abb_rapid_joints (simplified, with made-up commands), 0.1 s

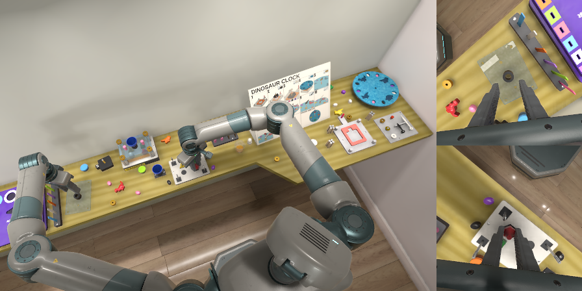R joints 85 8 -94 90 -95 86 56, 577 66 893, -1 0 -100, -45 89 0, 22. L joints 100 56 -114 63 -78 78 -29, 671 586 935, 0 0 -100, 55 83 0, 42. Torso joints 711. Base. Camera 61 143 2041, 44 -16 -88, -40 -92 -3
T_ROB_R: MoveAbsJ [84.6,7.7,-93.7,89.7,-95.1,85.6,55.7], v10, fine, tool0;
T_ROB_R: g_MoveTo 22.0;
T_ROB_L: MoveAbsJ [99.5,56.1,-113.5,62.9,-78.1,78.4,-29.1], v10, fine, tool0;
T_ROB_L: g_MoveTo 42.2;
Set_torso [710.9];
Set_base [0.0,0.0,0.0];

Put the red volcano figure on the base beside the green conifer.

T_ROB_R: MoveAbsJ [84.5,7.6,-93.8,89.6,-95.3,85.5,55.7], v10, fine, tool0;
T_ROB_R: g_MoveTo 0.0;
T_ROB_L: MoveAbsJ [99.4,56.1,-113.4,62.9,-78.2,78.5,-29.0], v10, fine, tool0;
